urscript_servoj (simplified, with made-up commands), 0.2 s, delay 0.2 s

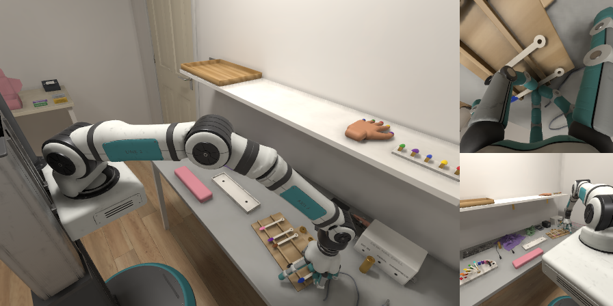R joints 51 72 56 0 52 55, 493 -542 20, 0 0 -100, -27 -96 0, 7, tips 0 -11 133, 110 -36 132, 7 10 133, -7 10 133, -109 -36 132. Torso joints 749. Base. Camera 17 -599 745, 58 59 -57, 73 -68 4
servoj([0.8968, 1.2558, 0.9704, -0.0017, 0.9124, 0.9514])
rq_move(244)
set_thumb([0.000, -0.011, 0.133])
set_index([0.110, -0.036, 0.132])
set_middle([0.007, 0.010, 0.133])
set_ring([-0.007, 0.010, 0.133])
set_little([-0.109, -0.036, 0.132])
set_torso([0.749])
set_base([0.000, 0.000, 0.0000])

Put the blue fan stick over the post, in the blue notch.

servoj([0.8959, 1.2223, 0.9937, -0.0017, 0.9222, 0.9523])
rq_move(255)
set_thumb([0.000, -0.009, 0.132])
set_index([0.107, -0.034, 0.134])
set_middle([0.005, 0.008, 0.132])
set_ring([-0.006, 0.008, 0.132])
set_little([-0.104, -0.034, 0.136])
